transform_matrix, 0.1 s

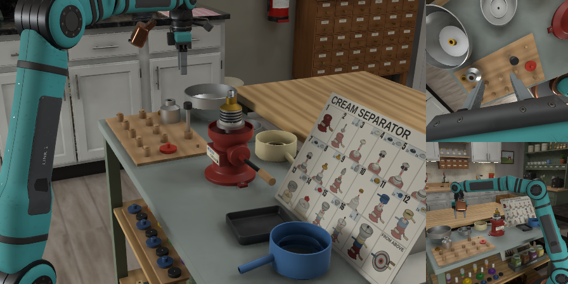R 560 561 226, 0 -1 -100, -7 -100 1, 56. Base. Camera 255 -1056 646, 22 90 -38, 97 -24 0
matrix: 0.997 -0.074 -0.002 0.560 -0.074 -0.997 -0.006 0.561 -0.001 0.007 -1.000 0.226; gripper: 0.056
base: 0.000 0.000 0.000

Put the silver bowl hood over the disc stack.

matrix: 0.997 -0.072 -0.003 0.549 -0.072 -0.997 0.000 0.615 -0.003 0.000 -1.000 0.188
